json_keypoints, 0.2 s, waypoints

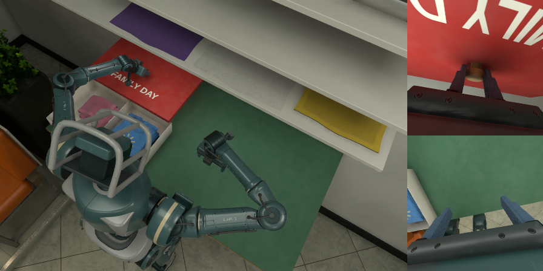R 344 -201 308, 9 3 -100, -4 -100 -3, 100. L 660 394 162, 57 0 -82, 0 100 0, 33. Base. Camera -135 -390 1420, 44 22 -87, 52 -85 5
{"right": {"points": [333.0, -204.8, 427.4, 346.5, -141.3, 310.1, 341.9, -260.9, 305.9]}, "left": {"points": [591.7, 394.2, 260.9, 660.4, 420.4, 162.4, 660.2, 367.5, 162.4]}, "base": [0.0, 0.0, 0.000]}

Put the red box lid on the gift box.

{"right": {"points": [332.6, -204.9, 427.6, 346.2, -141.4, 310.2, 341.6, -261.0, 306.1]}, "left": {"points": [558.7, 393.5, 262.8, 627.2, 403.0, 164.2, 627.1, 383.0, 164.2]}, "base": [-0.1, -0.3, 0.000]}
